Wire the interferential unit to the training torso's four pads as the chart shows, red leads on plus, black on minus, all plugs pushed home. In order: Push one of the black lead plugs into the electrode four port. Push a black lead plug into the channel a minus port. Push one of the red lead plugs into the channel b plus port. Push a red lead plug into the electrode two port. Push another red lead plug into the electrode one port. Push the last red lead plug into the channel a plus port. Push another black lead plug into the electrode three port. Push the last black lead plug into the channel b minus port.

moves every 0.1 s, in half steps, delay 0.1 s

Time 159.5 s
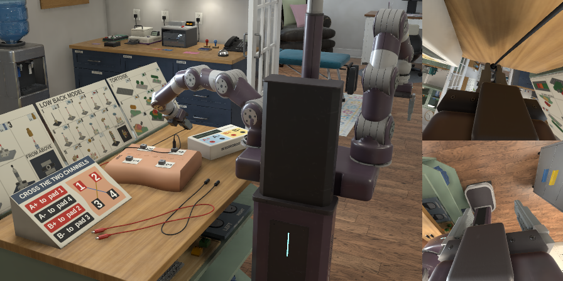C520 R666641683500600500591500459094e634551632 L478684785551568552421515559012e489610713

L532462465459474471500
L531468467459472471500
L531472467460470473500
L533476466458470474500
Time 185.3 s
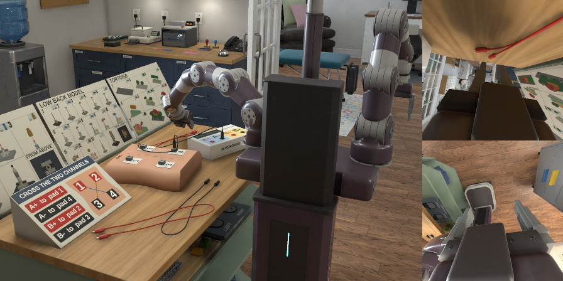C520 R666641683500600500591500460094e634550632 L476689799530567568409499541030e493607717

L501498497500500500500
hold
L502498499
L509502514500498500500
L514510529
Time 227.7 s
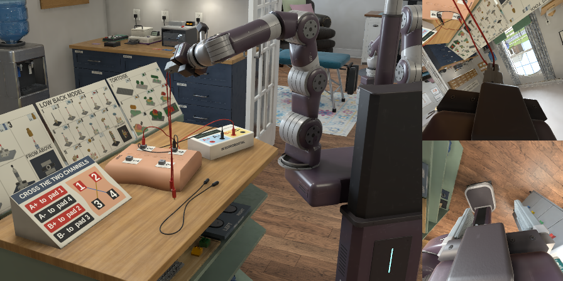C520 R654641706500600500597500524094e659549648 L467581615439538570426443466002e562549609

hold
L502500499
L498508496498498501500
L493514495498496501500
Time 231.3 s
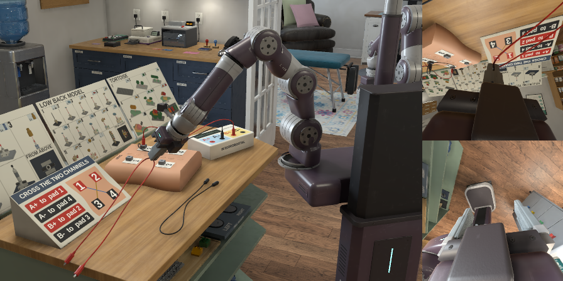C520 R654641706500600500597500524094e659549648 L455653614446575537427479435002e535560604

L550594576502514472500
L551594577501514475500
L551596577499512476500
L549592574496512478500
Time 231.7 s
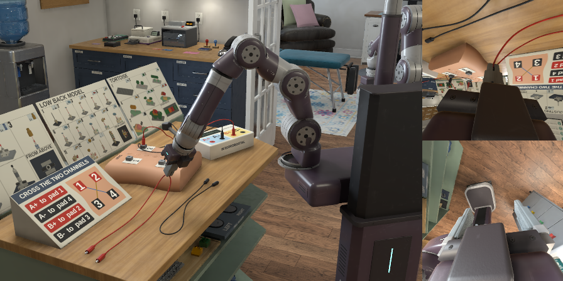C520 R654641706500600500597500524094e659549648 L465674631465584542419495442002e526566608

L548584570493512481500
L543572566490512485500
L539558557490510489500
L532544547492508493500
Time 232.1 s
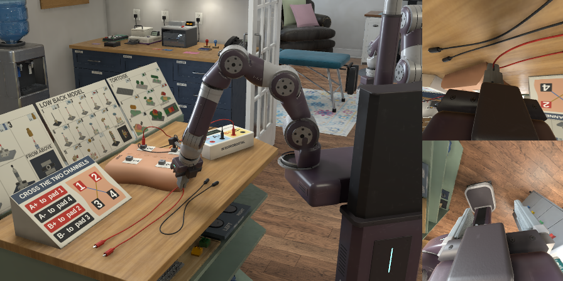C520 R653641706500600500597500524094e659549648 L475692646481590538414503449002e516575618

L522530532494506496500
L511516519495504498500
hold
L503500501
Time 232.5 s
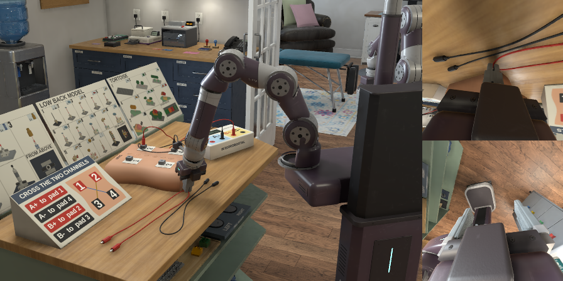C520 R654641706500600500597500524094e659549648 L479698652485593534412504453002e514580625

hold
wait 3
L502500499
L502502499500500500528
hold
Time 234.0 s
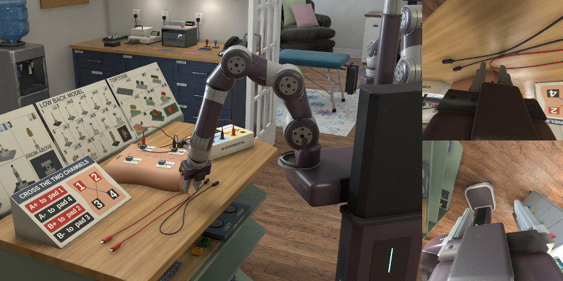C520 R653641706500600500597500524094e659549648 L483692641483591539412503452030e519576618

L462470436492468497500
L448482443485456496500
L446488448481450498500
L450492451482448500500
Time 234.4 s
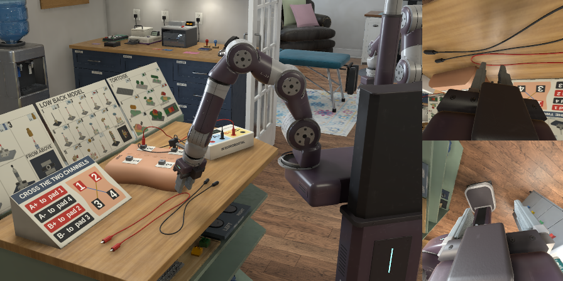C520 R653641706500600500597500524094e659549648 L475686628475593528426501432030e521570612

L450492453484446503500
L459494462487454504500
L467494469489464505500
L473496476492470506500
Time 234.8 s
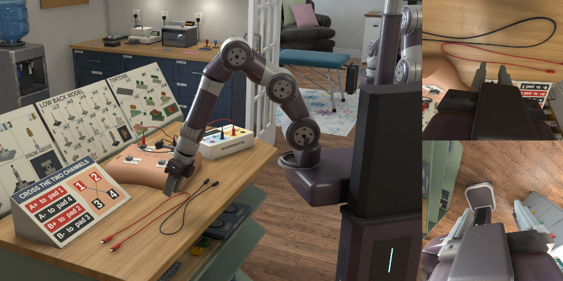C520 R654641706500600500597500524094e659549648 L466685619468594508454492412030e517569613

L475496476492470506500
L468496471491462509500
L460496464491454513500
L456496459490450516500
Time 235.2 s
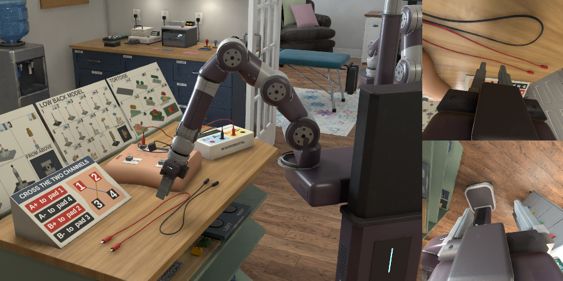C520 R654641706500600500597500524094e659549648 L459685613462592493479484404030e515570615

L455494457491448518500
L458496458493448521500
L458498458492450524500
L458498460493450526500
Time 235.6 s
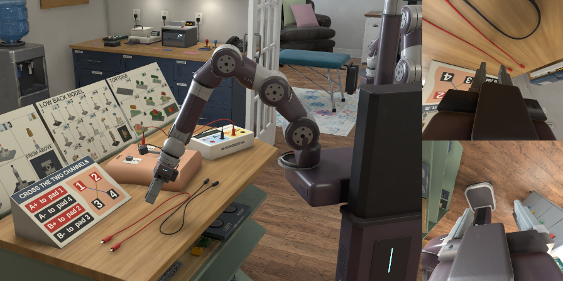C520 R653641706500600500597500524094e659549648 L449685604457586473518479404030e511575617

L458498460493452526500
L458500460494452529500
L458502460493454532500
L457502461494454534500
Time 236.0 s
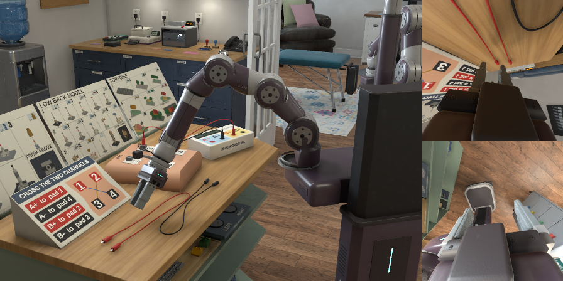C520 R653641706500600500597500524094e659549648 L440686595454576453554482418030e506583619

L459502462494456534500
L463504465493462532500
L470506470495470527500
L476508478497480521500
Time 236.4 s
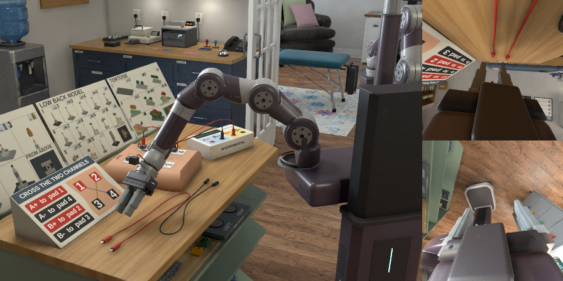C520 R653641706500600500597500524094e659549648 L431687588455563437579494439030e499593620

L483508484498490514500
L493506490499496507500
L500500496499498503500
L502498499
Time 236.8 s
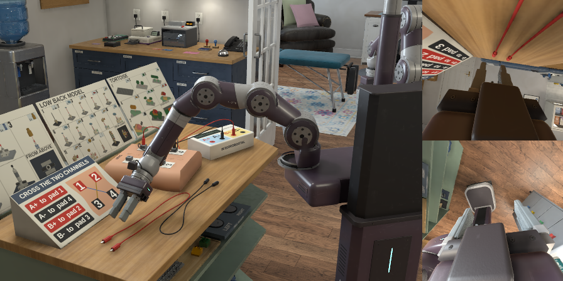C520 R653641706500600500597500524094e659549648 L428689585455559433584500445030e497600620

hold
L499500498
L494504487
L487510473
L482520462
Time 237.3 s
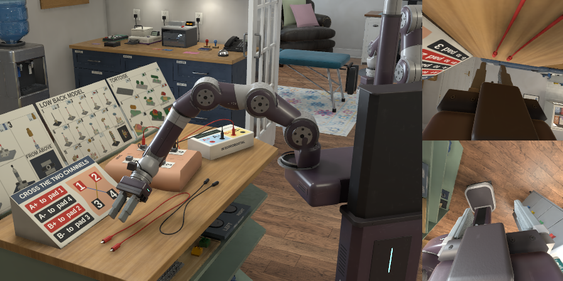C520 R654641706500600500597500524094e659549648 L427690584455559432584500445030e496601619

L480526459
L483530464
L487528473
L492522484
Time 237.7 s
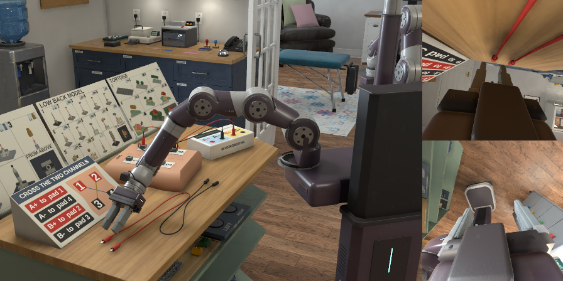C520 R653641706500600500597500524094e659549648 L423696576456559432584500445030e493608614

L497514493
L501510497
L502506499500500500500
L502502499
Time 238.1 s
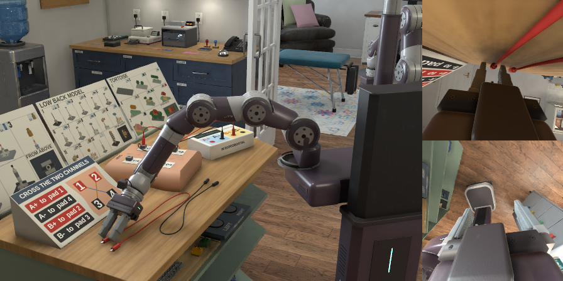C520 R653641706500600500597500524094e659549648 L422700574455559432584500445030e492612613

hold
hold
L502502499500500500470
hold
hold
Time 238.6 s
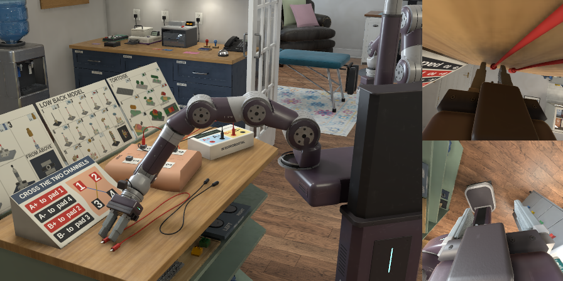C520 R654641706500600500597500524094e659549648 L422700574456558432584500445023e492613613

hold
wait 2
L502484517503498501500
L501466539505496502500
L503452570515488504500
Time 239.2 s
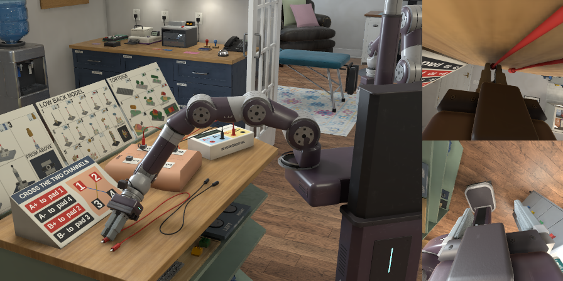C520 R653641706500600500597500524094e659549648 L422699575456559432584501446012e492612614

L505450593525478506500
L505452606535470508500
L504458609539468508500
L503460607542468509500
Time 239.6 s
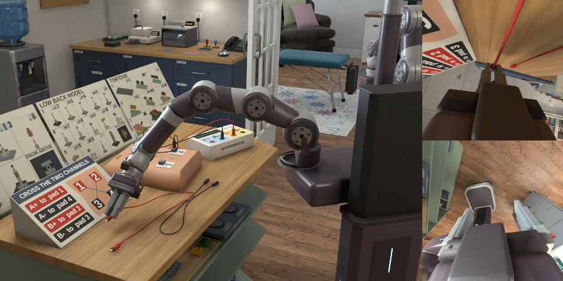C520 R654641706500600500597500524094e659549648 L422689593462568437590512459012e495603623

L502464606545470509500
L503466603546472509500
L502468601546472509500
L503470598546472509500
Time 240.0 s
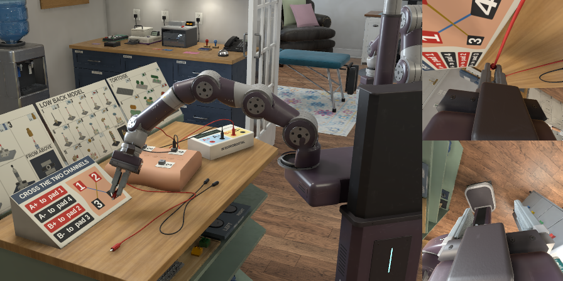C520 R653641706500600500597500524094e659549648 L423682615470583452595527487012e497596629

L503470598548474508500
L504472596548476508500
L503472597551476509500
L503474594551476509500
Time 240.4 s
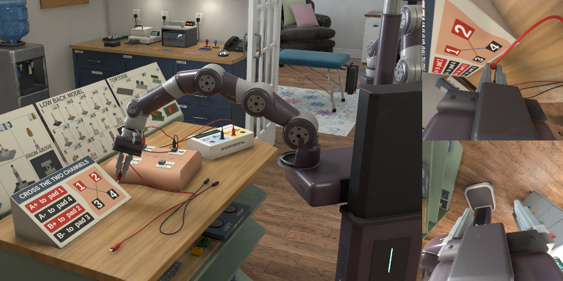C520 R653641706500600500597500524094e659549648 L423677636472593476593533516012e500592633

L504474596552478506500
L504474596551480504500
L502476595551480504500
L502478595552478506500
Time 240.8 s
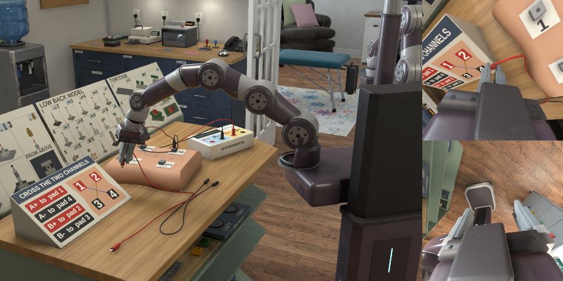C520 R653641706500600500597500524094e659549648 L424672657469595505587526542012e502589634

L503478594551480504500
L503480589548484503500
L504482581541486502500
L503488561530490501500
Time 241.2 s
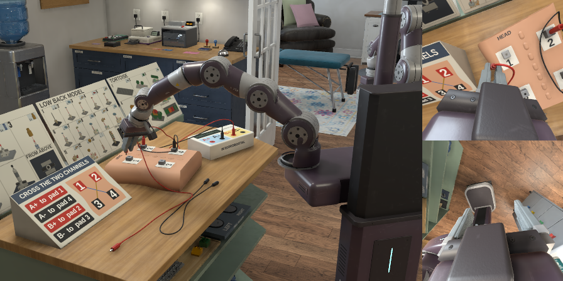C520 R653641706500600500597500524094e659549648 L424668677464587532579510561012e504587636

L501494544521494501500
L501498524512496501500
L503498510
hold
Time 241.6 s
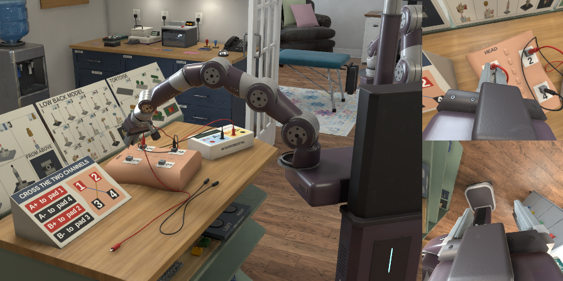C520 R653641706500600500597500524094e659549648 L424668686461582543575500566012e504589638

hold
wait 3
L504496498
hold
hold
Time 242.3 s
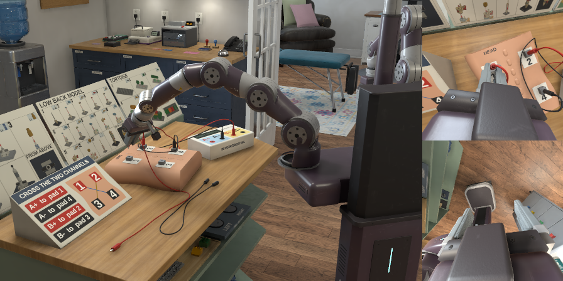C520 R653641706500600500597500524094e659549648 L424668687461581543575500567012e504588638

hold
L503506496
L503516496
L504522498
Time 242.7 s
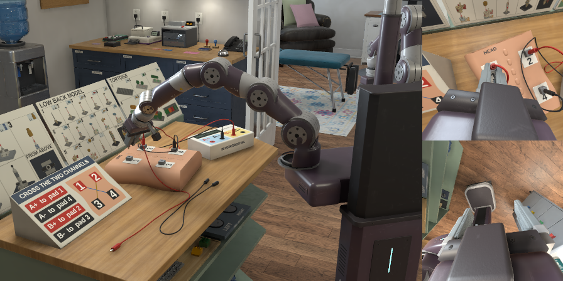C520 R653641706500600500597500524094e659549648 L424669687461581543575500567012e504589638

L504524498
L504520498
L502516499
L502510499
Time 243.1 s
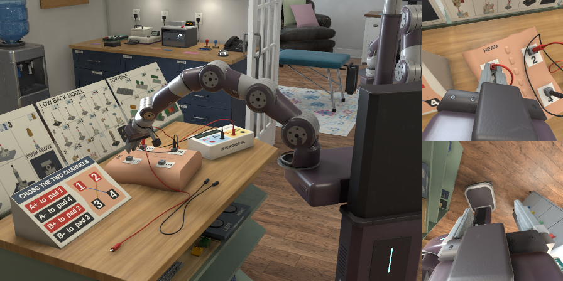C520 R653641706500600500597500524094e659549648 L424674687461581543575500566012e503591638

L504508498
L504508498
L504508498
hold
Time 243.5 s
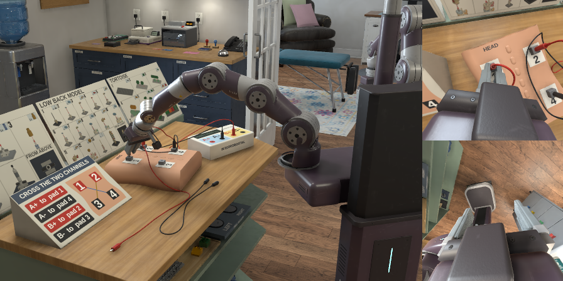C520 R654641706500600500597500524094e659549648 L424676687461581544575500567012e502593639

hold
hold
L502510499
L502516499
L502522499
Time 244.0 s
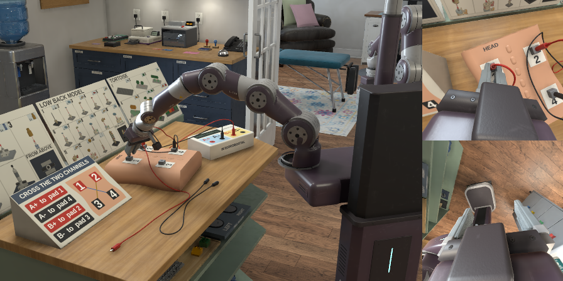C520 R654641706500600500597500524094e659549648 L424677687461581544575500567012e502593639

L502524499
L502524499
hold
hold
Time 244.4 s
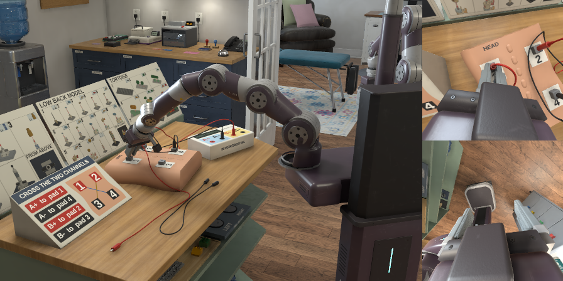C520 R654641706500600500597500524094e659549648 L424678687460580544575500567012e502595639

L502506499
L502498499
L504496498
hold
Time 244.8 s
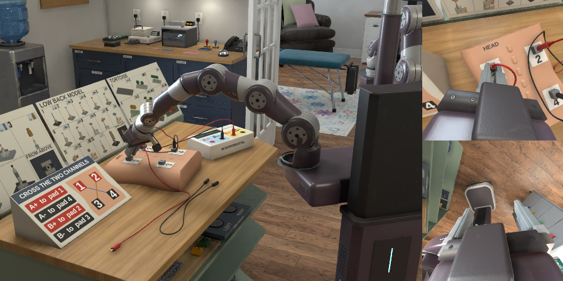C520 R653641707500600500597500524094e659549648 L424678687461581544575500567012e502594639

hold
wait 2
L504498498
L502500499500500500518
hold
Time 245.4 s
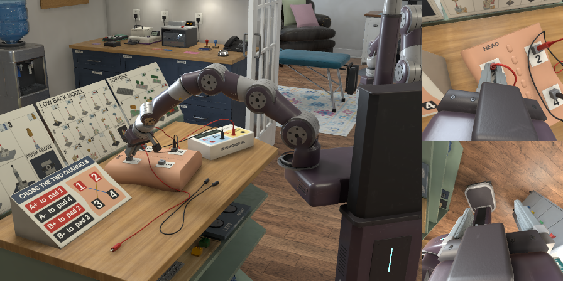C520 R653641706500600500597500524094e659549648 L424678687461581544575500567012e502594639

hold
hold
L506494495
L519484480
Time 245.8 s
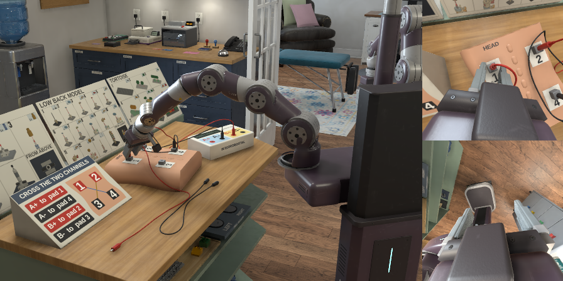C520 R653641707500600500597500524094e659549648 L424679687461581543575500567030e502594639

L533472464496500497500
L549460450488502488500
L556454442480502481500
L549462450475500476500
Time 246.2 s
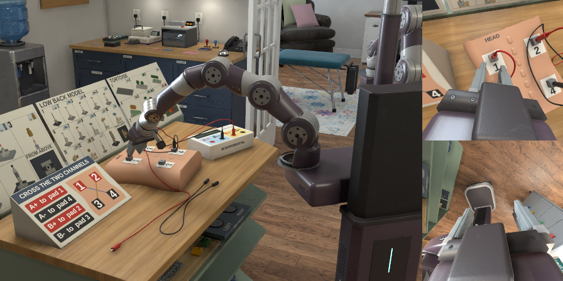C520 R654641706500600500597500524094e659549648 L430674680464584541575500566030e506586636

L535472458473500476500
L523478451473500482500
L515478430474504488500
L513490403468512493500
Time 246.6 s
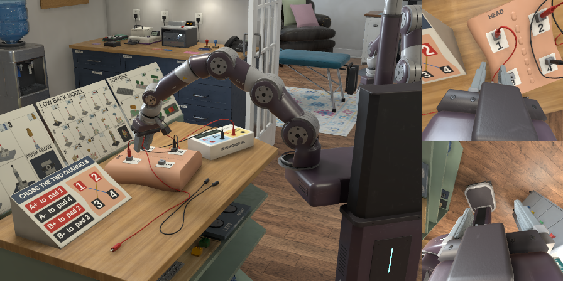C520 R653641707500600500597500524094e659549648 L438667670477594525575501566030e509580634

L507504381455518495500
L503512378449522496500
L501516384446526495500
L501520388446528493500
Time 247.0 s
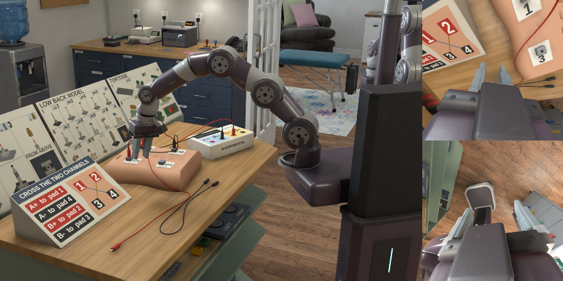C520 R653641706500600500597500524094e659549648 L439667647482598500583515554030e509578630

L499522394447528492500
L500522395450528493500
L500522395449530491500
L498522396451532491500
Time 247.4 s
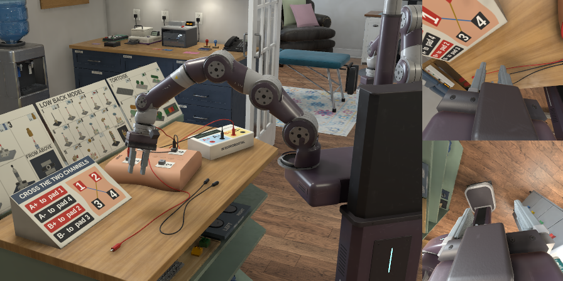C520 R653641706500600500597500524094e659549648 L438672625483593468593526527030e506582628

L498526396453534490500
L498526396455534489500
L498528396454536487500
L497530397455538486500
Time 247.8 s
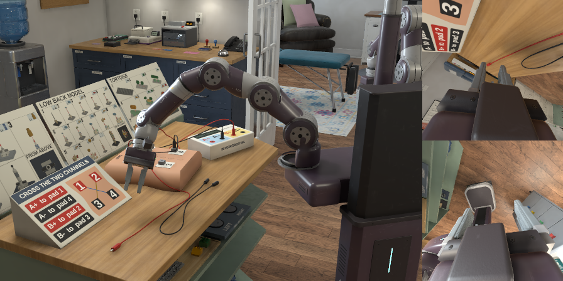C520 R653641706500600500597500524094e659549648 L437678603479580444597522495030e502587625

L498532399458538487500
L498532410463534489500
L500530422471528492500
L499524447482518495500
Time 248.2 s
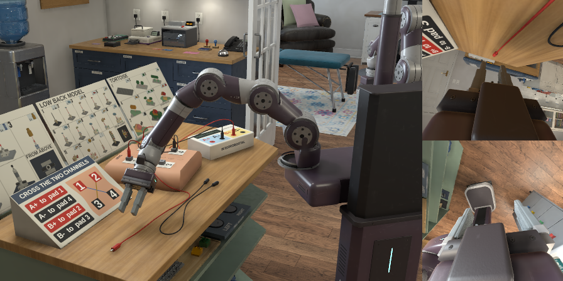C520 R653641706500600500597500524094e659549648 L436685582469564429593506465030e499595619

L500518469492510497500
hold
L503500496
L502498499498500501500
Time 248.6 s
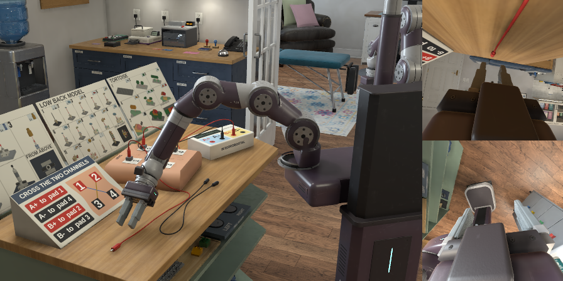C520 R653641706500600500597500524094e659549648 L436689574465559428590500456030e497598615

hold
hold
hold
hold
L496502487
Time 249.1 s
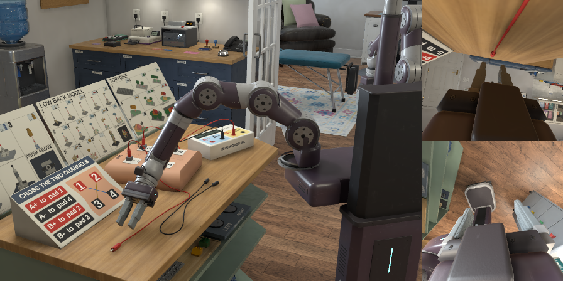C520 R653641706500600500597500524094e659549648 L436689574465559427590500456030e497599615

L489510472500502500500
L483520464500504500500
L481528460500504500500
L485532465501504502500
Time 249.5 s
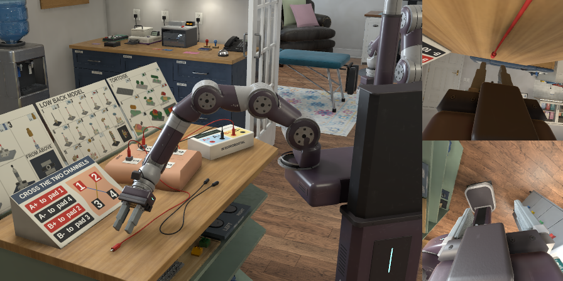C520 R653641706500600500597500524094e659549648 L433692569464559428589500455030e496602612

L489528472501504502500
L492522484
L498516492
L502510499
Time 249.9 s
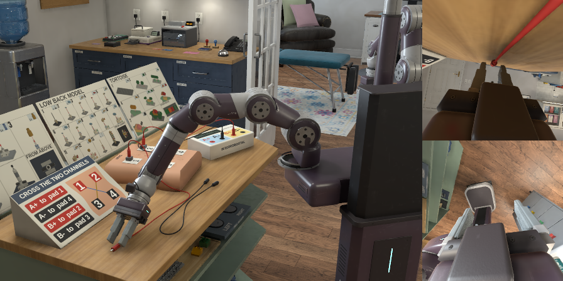C520 R653641706500600500597500524094e659549648 L430698563462559429588500453030e494608607

hold
L503500501
L502500499500500500470
hold
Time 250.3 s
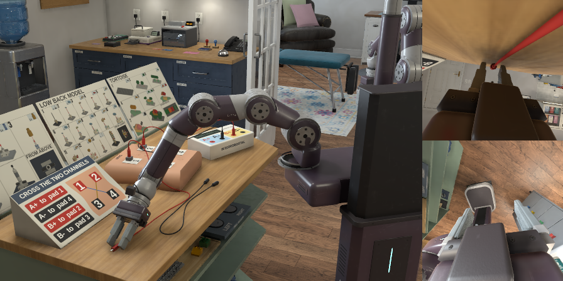C520 R654641706500600500597500524094e659549648 L430700563462559429588501453030e494610607

hold
hold
L500500500
hold
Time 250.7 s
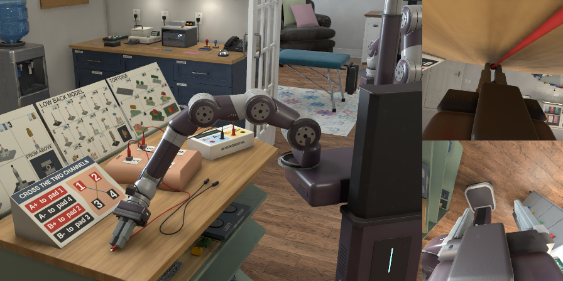C520 R654641706500600500597500524094e659549648 L430700563462559429588500453012e494610607

hold
L510478515
L522456536502500499500
L542444564507496497500
L558444587514490493500
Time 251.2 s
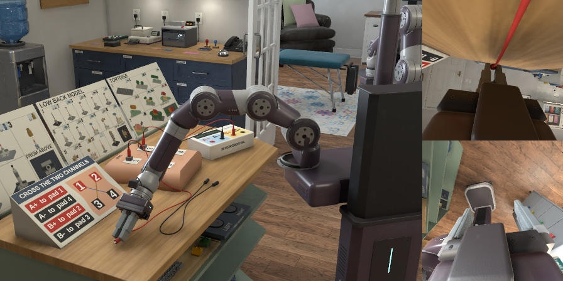C520 R653641706500600500597500524094e659549648 L433694568462560429588500453012e495605610

L563452598520482490500
L564462600525474488500
L565468602528466489500
L564470604531460490500
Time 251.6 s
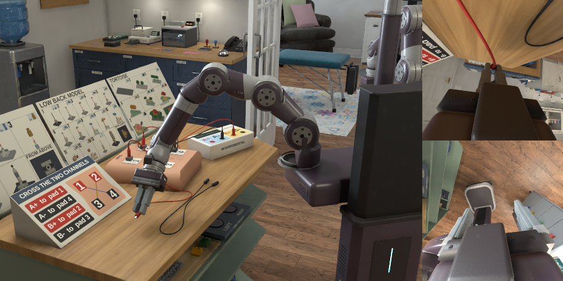C520 R654641706500600500597500524094e659549648 L446685589476572435594501466012e502589620

L566472608533456491500
L566472613535454494500
L566474617536456496500
L566474621539460499500
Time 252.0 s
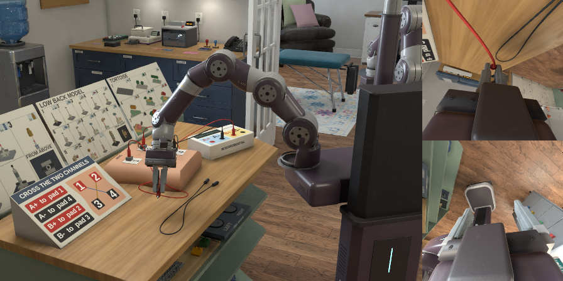C520 R653641706500600500597500524094e659549648 L460679612497586449600502497012e508581628

L564476622540468500500
L562478623539476503500
L560478624539486503500
L558480623538494504500
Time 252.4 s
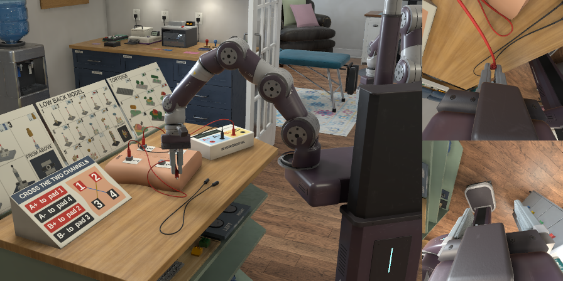C520 R653641706500600500597500524094e659549648 L473675638503596473598502519012e517572633

L555480627538498506500
L551482628541500507500
L548482626541500507500
L547484628540500505500
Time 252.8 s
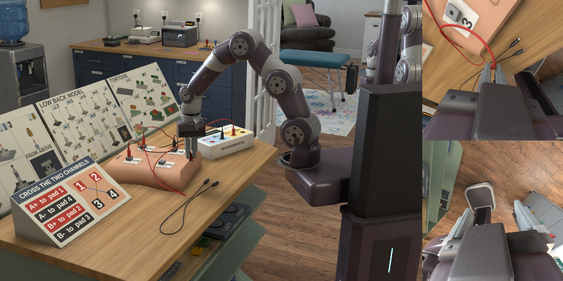C520 R654641706500600500597500524094e659549648 L484671665499600500598501520012e527566637

L545486629538502506500
L543486630539502508500
L541488631539500508500
L541490629539500508500
